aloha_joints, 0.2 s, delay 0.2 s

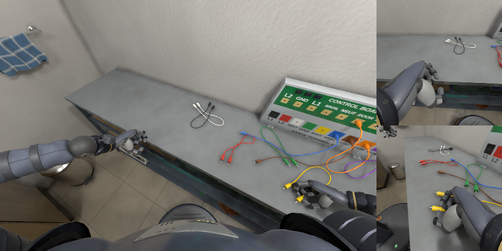R joints 119 133 -138 95 120 -70 -53, 197 -458 -1, -19 54 -82, 94 34 0, 2, tips 18 33 106, 19 58 108, 7 44 69, -10 40 62, -21 40 56. L joints 72 79 -103 128 52 -21 68, 411 182 90, -10 -57 -82, -98 18 0, 13, tips 17 -27 107, 17 -67 107, 7 -44 74, -10 -40 66, -22 -39 60. Torso joints 750. Base. Head -2 52. Camera 125 -3 595, 62 -2 -79, -3 -100 0
[1.256, 1.373, -1.795, 2.239, 0.909, -0.358, 1.187, 0.14, 0.017, -0.027, 0.107, 0.017, -0.067, 0.107, 0.007, -0.044, 0.074, -0.010, -0.040, 0.066, -0.022, -0.039, 0.060, 2.082, 2.320, -2.405, 1.666, 2.087, -1.222, -0.925, 0.02, 0.018, 0.033, 0.106, 0.019, 0.058, 0.108, 0.007, 0.044, 0.069, -0.010, 0.040, 0.062, -0.021, 0.040, 0.056, 0.750, 0.000, 0.000, 0.000, -0.033, 0.903]

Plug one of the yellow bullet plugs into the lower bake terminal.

[1.255, 1.373, -1.795, 2.239, 0.909, -0.358, 1.186, 0.14, 0.017, -0.027, 0.107, 0.018, -0.067, 0.107, 0.007, -0.044, 0.074, -0.010, -0.040, 0.066, -0.021, -0.039, 0.059, 2.073, 2.320, -2.392, 1.675, 2.089, -1.225, -0.917, 0.00, 0.019, 0.047, 0.098, 0.021, 0.044, 0.100, 0.007, 0.044, 0.065, -0.010, 0.041, 0.058, -0.021, 0.041, 0.053, 0.751, 0.000, 0.000, 0.000, -0.033, 0.903]
